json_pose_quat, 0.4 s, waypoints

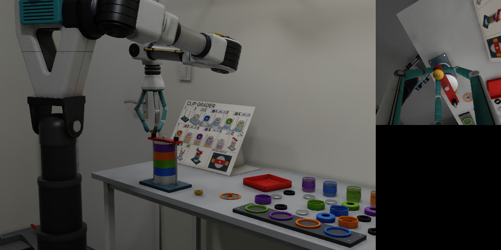R 508 -8 1003, 0 0 -100, 25 -97 0, 33, tips 0 -23 199, 20 12 199, -20 11 200. Base. Camera -1041 -951 1283, 88 45 -14, 46 -89 -1
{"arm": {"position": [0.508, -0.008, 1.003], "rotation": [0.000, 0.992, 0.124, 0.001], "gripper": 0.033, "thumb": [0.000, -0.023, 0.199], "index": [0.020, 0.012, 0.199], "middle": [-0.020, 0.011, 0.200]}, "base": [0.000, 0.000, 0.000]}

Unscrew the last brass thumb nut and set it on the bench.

{"arm": {"position": [0.508, -0.007, 1.003], "rotation": [0.000, 0.985, 0.175, 0.000], "gripper": 0.010, "thumb": [0.000, -0.010, 0.196], "index": [0.004, 0.003, 0.195], "middle": [-0.004, 0.002, 0.194]}}
